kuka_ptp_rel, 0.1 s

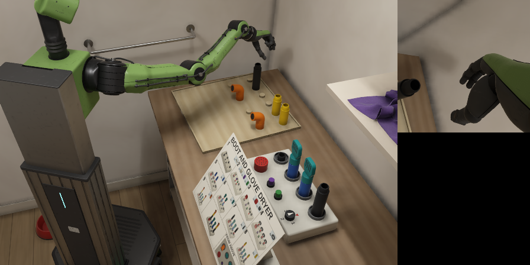R joints 60 39 48 -60 -13, 650 -644 235, -1 -51 -86, 92 -35 20, 54, tips 15 12 125, 24 81 125, 6 81 125, -10 40 66. Torso joints 688. Base. Camera -972 -755 1187, 72 20 -67, 25 -97 -2

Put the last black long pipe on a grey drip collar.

PTP_REL {A1 -0.92, A2 -1.09, A3 0.12, A4 1.27, A5 -2.65}
GRIP(54.5)
